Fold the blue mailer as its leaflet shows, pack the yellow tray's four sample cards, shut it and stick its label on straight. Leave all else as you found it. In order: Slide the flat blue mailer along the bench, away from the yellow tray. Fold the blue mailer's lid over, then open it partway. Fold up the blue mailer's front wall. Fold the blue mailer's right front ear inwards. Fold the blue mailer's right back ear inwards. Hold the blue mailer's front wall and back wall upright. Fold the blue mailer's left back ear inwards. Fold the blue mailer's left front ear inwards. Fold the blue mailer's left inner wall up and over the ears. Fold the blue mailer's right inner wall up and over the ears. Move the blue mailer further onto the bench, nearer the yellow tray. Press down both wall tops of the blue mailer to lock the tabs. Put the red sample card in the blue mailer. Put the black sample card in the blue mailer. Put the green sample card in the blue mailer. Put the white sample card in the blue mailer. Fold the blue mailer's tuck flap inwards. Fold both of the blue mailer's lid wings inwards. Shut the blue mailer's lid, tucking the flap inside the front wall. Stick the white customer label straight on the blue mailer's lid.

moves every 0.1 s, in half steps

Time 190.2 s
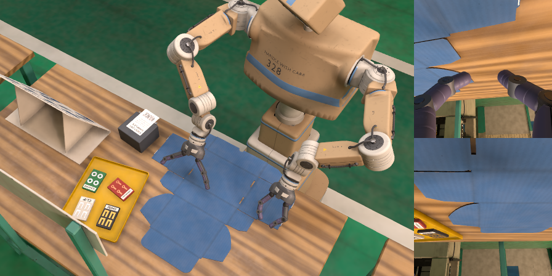C554 R474856465468577445584496446126t500398626i500601629e475765543 L549853421458575449576499435030t500525646i500478646e622767439

R498566497e502570499 L498564494
R498552501 L497554500
R498532504 L497536502
R500518503 L500522503
R501508502
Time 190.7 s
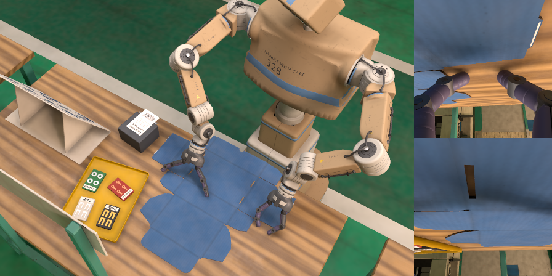C554 R474867464468576444584496447126t500398626i500601629e475777542 L548863420457574448577500436031t500524646i500477646e621776440

hold
hold
L501506504
Li500499500 B500501500
Rt500501500 Li500499501 B496507500
B488519500
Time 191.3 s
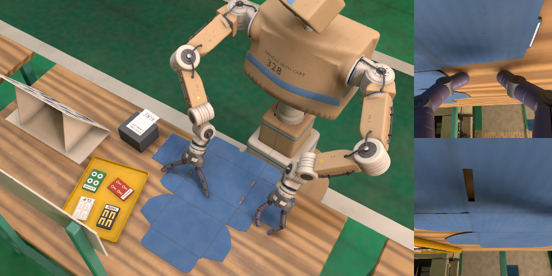C554 R474867464468576444584497447126t500398626i500601629e477777542 L548863420457573448577500436031t500524646i500476646e622777440

Li500499501 B481530499
B477536499
Li500504500 B477537500
Lt500498500i500506499 B480533500
Lt500495499i500511497 B487522500
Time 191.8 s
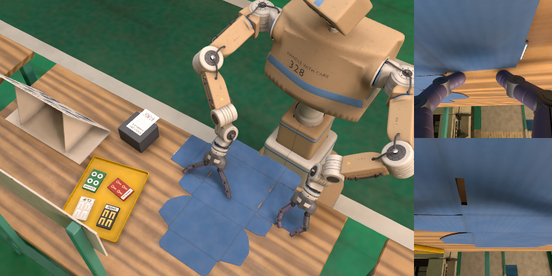C554 R496867463468576444584497447126t500399626i500601629e498777540 L570863419456573448577501436033t500522646i500472647e643777438

Lt500493498i500515496
Lt500498499i500511497
Lt500502501i500503500
Rt500499500 Lt500507502i500492502
Lt500507502
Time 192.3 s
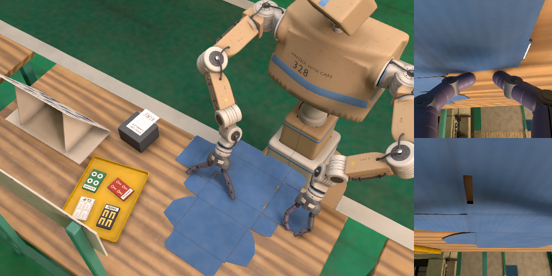C554 R498867462468577444584497446126t500399626i500601629e501777540 L572864418457574448577499436020t500519644i500483645e645777438

Lt500508503i500493502
Lt500509503i500493502
Lt500509503i500493502
Lt500509503i500493502
Lt500509503
